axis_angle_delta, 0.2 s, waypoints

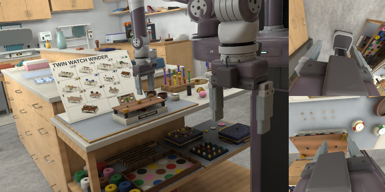R 149 -488 106, 0 0 -100, -100 -9 0, 64. L 405 175 195, 0 0 -100, 0 -100 0, 94. Base. Camera 842 469 401, -56 -79 -26, -79 60 -10

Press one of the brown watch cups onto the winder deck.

right position: -4.4 -2.5 -0.2; rotation: 0.08 0.02 -1.00 0.5
left position: 0.0 0.0 0.0; rotation: -0.09 -0.99 0.05 0.1
base: 0.0 0.0 0.0
